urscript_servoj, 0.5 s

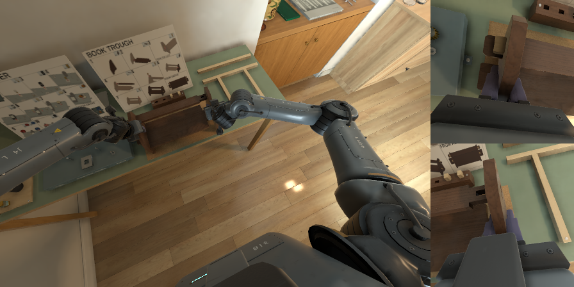R joints 60 42 -74 106 -50 -61 123, 605 -168 114, 74 -4 -67, -4 -100 2, 18. L joints 102 33 -122 93 -46 -10 -31, 618 182 104, 42 -9 -90, -3 -100 9, 18. Torso joints 417. Base. Camera 211 -22 703, 33 -14 -93, -39 -92 0
servoj([1.0536, 0.7270, -1.2919, 1.8474, -0.8786, -1.0664, 2.1496]) # right
rq_move(205) # right
servoj([1.7819, 0.5739, -2.1375, 1.6240, -0.8067, -0.1759, -0.5468]) # left
rq_move(205) # left
set_torso([0.417])
set_base([0.000, 0.000, 0.0000])

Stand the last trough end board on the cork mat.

servoj([1.0480, 0.6961, -1.2919, 1.8320, -0.8784, -1.0855, 2.1514]) # right
rq_move(255) # right
servoj([1.7808, 0.5602, -2.1360, 1.6169, -0.8144, -0.1782, -0.5401]) # left
rq_move(254) # left
